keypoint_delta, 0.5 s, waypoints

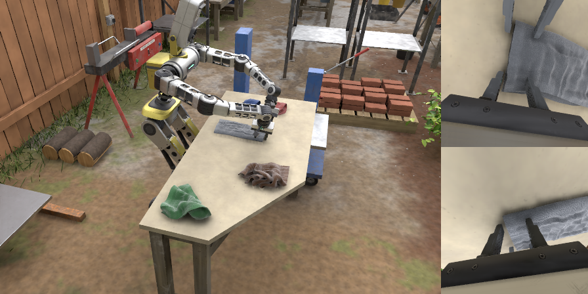R 227 1018 1611, -1 91 41, -96 -12 25, 44. L 253 1018 1708, -23 90 -37, -95 -12 30, 44. Base. Camera 1803, 1 56 83, 100 -1 0

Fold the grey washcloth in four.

R500509500 L500510500500499500500499500
